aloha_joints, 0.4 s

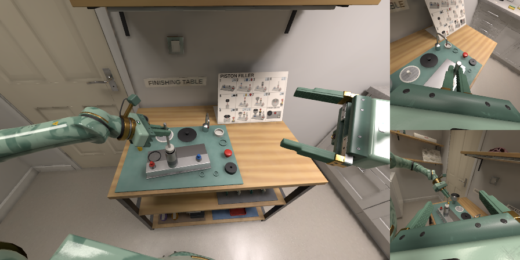R joints 22 48 -1 136 -90 60 -64, 377 -134 445, 30 95 -7, 89 -25 39, 110. L joints 53 73 -62 133 66 -41 -147, 447 185 267, 59 -58 -57, -70 -71 0, 9. Torso joints 387. Base. Camera 129 16 626, 69 14 -71, 20 -98 0
[0.918, 1.272, -1.074, 2.323, 1.145, -0.720, -2.570, 0.08, 0.390, 0.843, -0.018, 2.375, -1.564, 1.044, -1.119, 1.00, 0.387, 0.000, 0.000, 0.000]

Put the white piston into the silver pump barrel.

[0.882, 1.260, -1.086, 2.303, 1.089, -0.688, -2.573, 0.00, 0.390, 0.843, -0.018, 2.375, -1.564, 1.044, -1.119, 1.00, 0.387, 0.000, 0.000, 0.000]
